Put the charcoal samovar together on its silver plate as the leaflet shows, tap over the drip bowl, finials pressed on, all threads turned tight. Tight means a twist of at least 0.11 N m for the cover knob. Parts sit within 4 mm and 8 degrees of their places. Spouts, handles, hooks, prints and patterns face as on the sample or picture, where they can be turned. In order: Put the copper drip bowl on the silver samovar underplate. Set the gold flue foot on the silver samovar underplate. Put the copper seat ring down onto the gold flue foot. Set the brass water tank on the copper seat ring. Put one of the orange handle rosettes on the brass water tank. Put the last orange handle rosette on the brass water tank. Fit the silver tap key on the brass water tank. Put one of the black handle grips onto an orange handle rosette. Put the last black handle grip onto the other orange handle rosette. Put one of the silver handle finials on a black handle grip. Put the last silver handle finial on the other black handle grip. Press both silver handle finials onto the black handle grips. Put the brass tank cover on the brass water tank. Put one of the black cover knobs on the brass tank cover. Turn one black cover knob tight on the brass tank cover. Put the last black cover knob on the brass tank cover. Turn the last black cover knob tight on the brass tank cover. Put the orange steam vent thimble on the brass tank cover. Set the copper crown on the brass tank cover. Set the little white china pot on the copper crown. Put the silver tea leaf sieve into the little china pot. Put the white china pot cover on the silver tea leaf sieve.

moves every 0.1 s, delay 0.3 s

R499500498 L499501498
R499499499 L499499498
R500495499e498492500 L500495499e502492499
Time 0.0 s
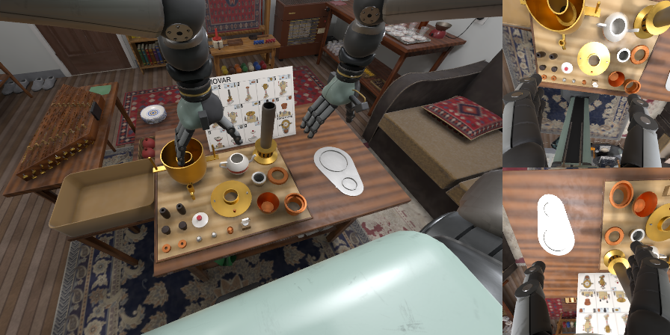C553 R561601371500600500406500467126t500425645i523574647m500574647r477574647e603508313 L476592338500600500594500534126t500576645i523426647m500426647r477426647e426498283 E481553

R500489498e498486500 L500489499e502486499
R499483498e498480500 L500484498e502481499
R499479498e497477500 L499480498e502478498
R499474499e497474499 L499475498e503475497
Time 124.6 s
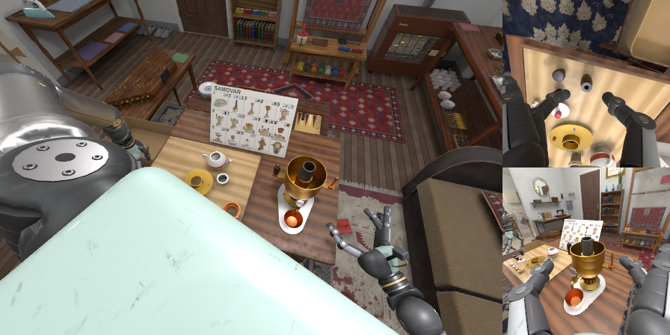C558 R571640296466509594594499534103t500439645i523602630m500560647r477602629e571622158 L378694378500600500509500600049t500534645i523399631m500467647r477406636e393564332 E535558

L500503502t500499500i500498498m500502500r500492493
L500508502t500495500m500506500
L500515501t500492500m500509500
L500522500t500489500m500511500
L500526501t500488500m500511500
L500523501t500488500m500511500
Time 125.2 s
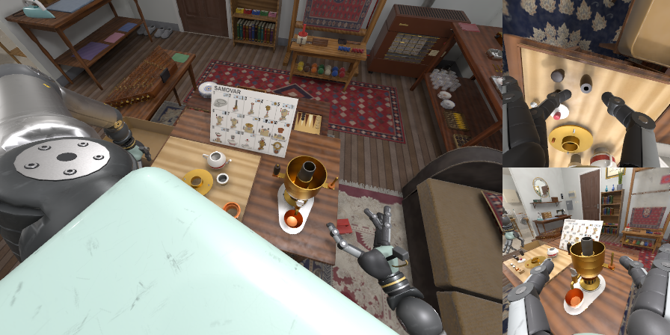C558 R571640296466509594594499534103t500439645i523602630m500560647r477602629e571622158 L378697378500600500509500600044t500532645i523400631m500471647r477402634e394565333 E535558

L500515501t500489500m500506500
L499508501t500501500
Lt500498499i500498498m500508497
Lt500494497i500501501m500515494r500499499
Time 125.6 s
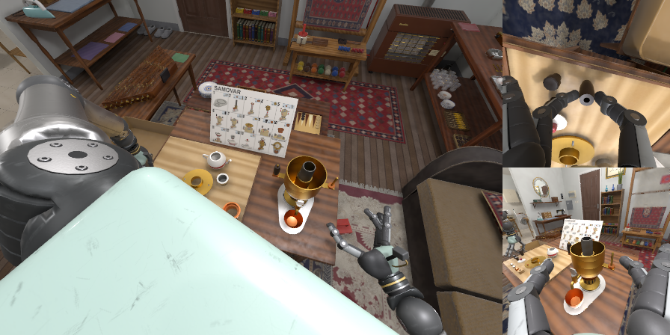C558 R571640296466509594594500534103t500439645i523602630m500560647r477602629e571622158 L378705377500600500509500600020t500520645i523400631m500482647r477402633e399572336 E535558

Lt500489496i500505504m500518493r500503502
Li500507505m500516493r500505504
Lt500489496i500507505m500517493r500505504
Li500507505r500503502
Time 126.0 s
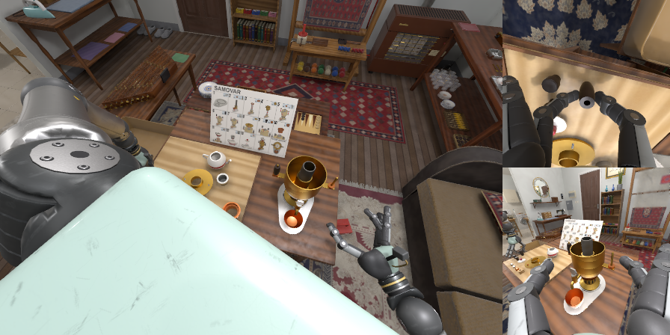C558 R571640296466509594594499534103t500439645i523602630m500560647r477602629e571622158 L378706377500600500509500600019t500521645i523401632m500483647r477403634e399573336 E535558

Li500507504m500516494r500502501
L499502502i500507504
Li500506503r500503502
L499502502i500506503r500505503
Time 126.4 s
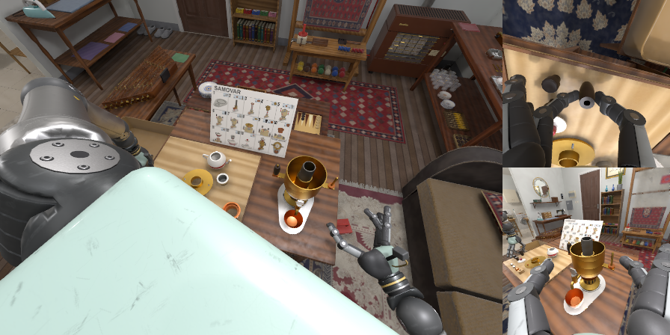C558 R571640296466509594594499534103t500439645i523602630m500560647r477602629e571622158 L378706377500600500509500600019t500520645i523409639m500484646r477410639e399573336 E535558

Li500506503
Li500506503
hold
L499499501r500502501
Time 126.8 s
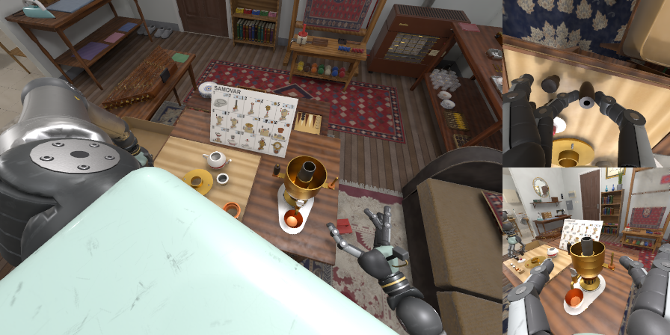C558 R571640296466509594594499534103t500439645i523602630m500560647r477602629e571622158 L378706378500600500509500600019t500520645i523418643m500484647r477414641e400574336 E535558

L499494501
L504486501e485480491
L513479499r500502501e480475487
L525476496
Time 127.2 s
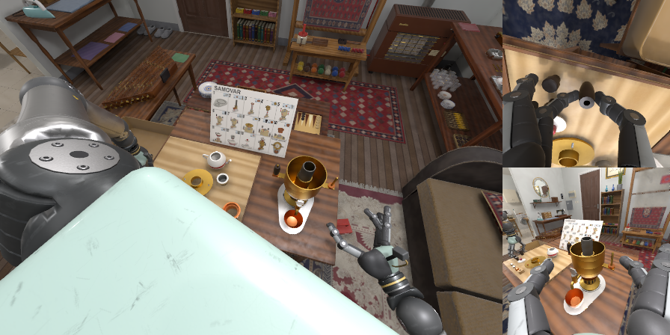C558 R571640296466509594594499534103t500439645i523602630m500560647r477602629e571622158 L378705378500600500509500600019t500520645i523422645m500484647r477416643e399573336 E535558

L542479493
L554481491
L558481491
L560480490
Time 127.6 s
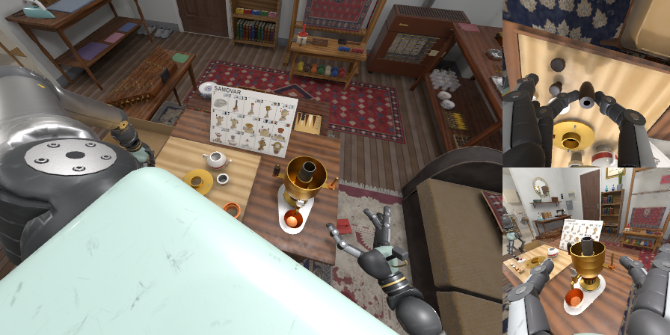C558 R571641296466509594594499534103t500439645i523602630m500560647r477602629e571622158 L386696376500600500509500600019t500520645i523422645m500484647r477418644e393565332 E535558

L561480489
L559480489
L560480490
L560481490
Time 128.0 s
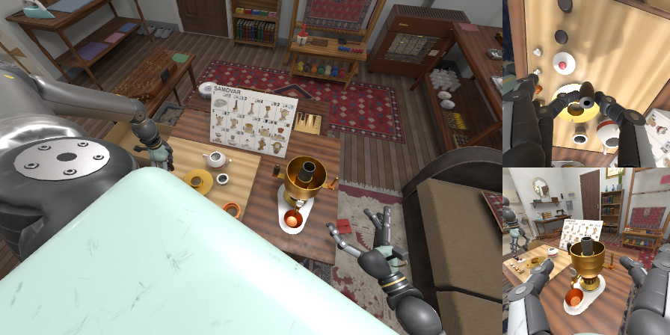C558 R571641296466509594594499534103t500439645i523602630m500560647r477602629e571622158 L412686371500600501509499600019t500520645i523422645m500484647r477418644e389559329 E535558

L561480490
L559480490
L561479490499500500500e524501523
L559480489e530499526
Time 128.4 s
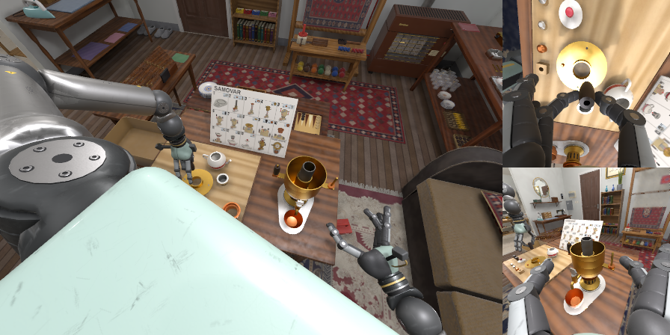C558 R571641296466509594594499534103t500439645i523602630m500560647r477602629e571622158 L439676366500600501509499600019t500520645i523422645m500484647r477418644e391559332 E535558

L560479490e535499527
L558480489e538499526
L560480490e544498526
L559480490e550495525
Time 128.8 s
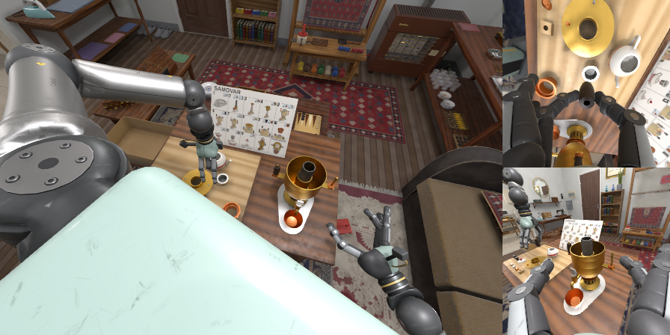C558 R571641296466509594594500534103t500439645i523602630m500560647r477602629e571622158 L466666361500600501509499600019t500520645i523422645m500484647r477418644e402560341 E535558

L560480489e556486524
L559480489e560474521
Re501499499 L561478490499500500500e564467516
L559479490e564467509
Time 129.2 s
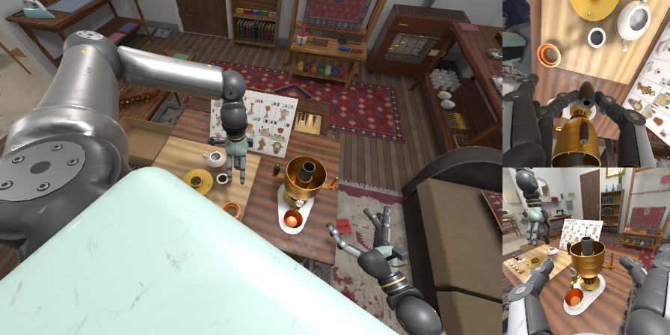C558 R571641296466509594594500534103t500439645i523602630m500560647r477602629e571622158 L492656356500600500509500600019t500520645i523422645m500484647r477418644e421560353 E535558

L558479490500500500500e563468502
L559478490e561472497
L559478489e560471491
L558479489e556474487
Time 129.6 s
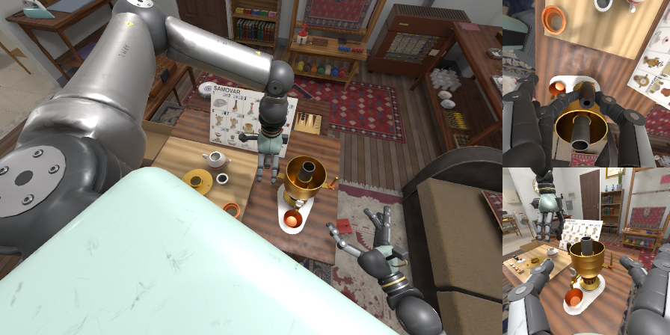C558 R571641296466509594594500534103t500439645i523602630m500560647r477602629e570622158 L519646351500600500509500600019t500520645i523422645m500484647r477418644e448549360 E535558

L560478490e556481483
L560479490e555485479
L558482490e554481473
L553490490e552485470
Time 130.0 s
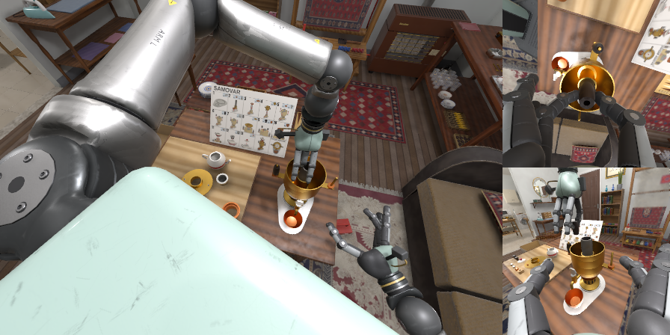C558 R571641296466509594594500534103t500439645i523602630m500560647r477602629e570622158 L546636347500600500509500600019t500520645i523422645m500484647r477418644e475538357 E535558

L545503492
L532519494
L519531497
L509532499
